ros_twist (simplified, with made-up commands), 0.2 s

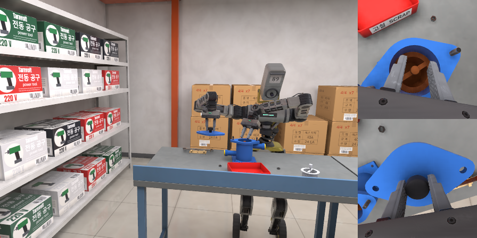R 423 -385 1048, 0 0 -100, -12 -99 0, 33. L 380 -166 1001, 53 -33 -78, -53 -85 0, 34. Base. Camera 2009 -240 1384, -96 -21 -17, -22 98 1

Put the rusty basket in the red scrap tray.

right_twist: {linear: {x: 0.000, y: 0.000, z: 0.000}, angular: {x: 0.00, y: 0.00, z: 0.00}}
right_gripper: {position: 0.000}
left_twist: {linear: {x: 0.000, y: 0.003, z: -0.121}, angular: {x: 0.00, y: 0.00, z: 0.00}}
left_gripper: {position: 0.034}
cmd_vel: {linear: {x: 0.000, y: 0.000}, angular: {z: 0.00}}
